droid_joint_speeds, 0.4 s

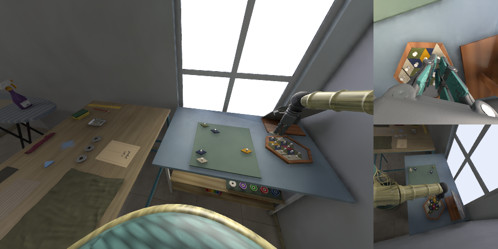R joints 116 25 36 76 129 60 -46, 903 -239 98, 0 1 -100, 96 -28 -1, 10. Torso joints 615. Camera 125 37 670, 67 33 -67, 45 -89 0

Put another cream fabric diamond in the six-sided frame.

[-0.15, 0.09, -0.01, -0.38, 0.06, 0.11, -0.23, 1.00, -0.002]
